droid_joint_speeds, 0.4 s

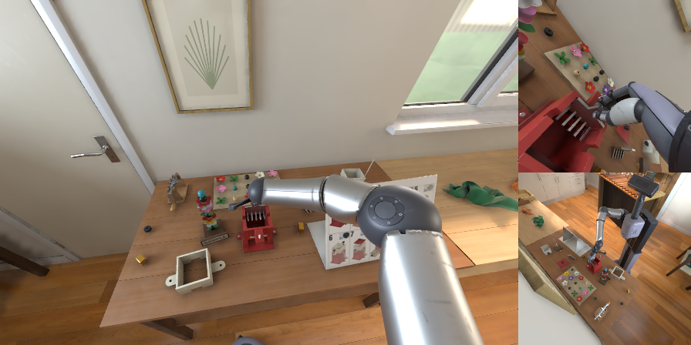R joints 114 -9 52 82 -101 -38 74, 512 198 164, 4 -3 -100, 87 50 2, 1, tips 14 34 105, 21 47 106, 7 47 106, -8 36 47. Torso joints 816. Base. Head 22 42. Camera 129 31 695, 69 27 -67, 37 -93 0

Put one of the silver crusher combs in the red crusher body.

[-0.05, -0.02, -0.03, -0.02, -0.06, 0.02, 0.05, 1.00, 0.000, 0.000, 0.000, 0.000, 0.000, 0.000, 0.000, 0.000, 0.000, 0.000, 0.000, 0.000, 0.000, 0.000, 0.000, 0.000, 0.00, 0.00]
